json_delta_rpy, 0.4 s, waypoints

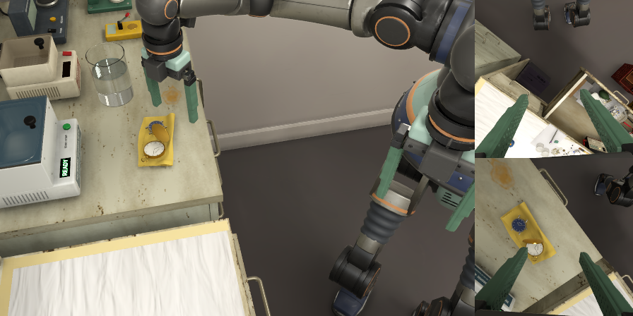R 322 -552 126, 0 1 -100, -2 100 1, 80. L 404 -74 268, 0 0 -100, 0 100 0, 80. Camera 807 -77 751, -54 -36 -76, -55 83 -1

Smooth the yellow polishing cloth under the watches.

{"done": true}
